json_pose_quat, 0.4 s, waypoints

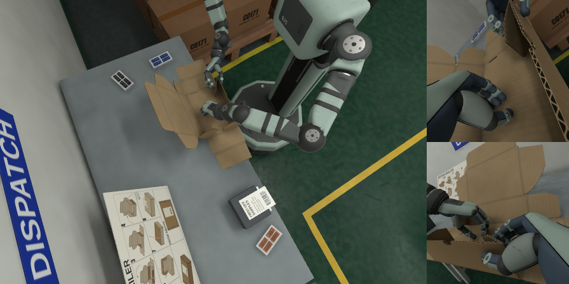R 401 -27 53, 4 94 -34, 100 -4 -1, 20, tips 14 24 103, 17 56 104, 3 57 104, -10 57 103. L 479 73 15, 2 -2 -100, -38 92 -2, 15, tips 13 -27 104, 17 -54 105, 4 -54 105, -10 -55 102. Base. Camera 691 459 977, -16 -26 -95, -89 45 3
{"right": {"position": [0.401, -0.027, 0.053], "rotation": [0.399, -0.592, -0.565, -0.414], "gripper": 0.020, "thumb": [0.014, 0.024, 0.103], "index": [0.017, 0.056, 0.104], "middle": [0.003, 0.057, 0.104], "ring": [-0.010, 0.057, 0.103]}, "left": {"position": [0.479, 0.073, 0.015], "rotation": [0.006, -0.195, 0.981, -0.010], "gripper": 0.015, "thumb": [0.013, -0.027, 0.104], "index": [0.017, -0.054, 0.105], "middle": [0.004, -0.054, 0.105], "ring": [-0.010, -0.055, 0.102]}, "base": [0.000, 0.000, 0.000]}

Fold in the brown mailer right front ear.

{"right": {"position": [0.399, -0.043, 0.058], "rotation": [0.399, -0.593, -0.565, -0.412], "gripper": 0.031, "thumb": [0.013, 0.019, 0.103], "index": [0.017, 0.063, 0.105], "middle": [0.003, 0.061, 0.104], "ring": [-0.010, 0.064, 0.103]}, "left": {"position": [0.476, 0.079, 0.002], "rotation": [0.001, -0.197, 0.980, -0.002], "gripper": 0.029, "thumb": [0.011, -0.012, 0.106], "index": [0.017, -0.052, 0.105], "middle": [0.004, -0.055, 0.105], "ring": [-0.010, -0.056, 0.102]}}
